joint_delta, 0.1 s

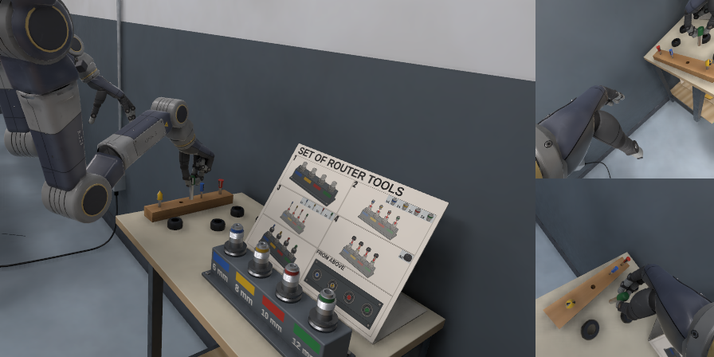R joints -24 18 -4 92 -2 -73 5, 490 9 121, 0 0 -100, 92 39 0, 10, tips 15 34 124, 24 60 125, 6 59 126, -10 42 56, -22 42 51. L joints 19 15 24 120 25 -109 -41, 383 340 219, 0 0 -100, -98 19 0, 96, tips 15 12 123, 21 -106 124, 4 -106 125, -13 -107 122, -28 -104 102. Torso joints 680. Base. Camera -28 -929 529, 61 72 -34, 78 -61 11

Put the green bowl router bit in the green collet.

R542475526562503462478490t501516495i499492497m500492496r500500500l500500500 B500500500
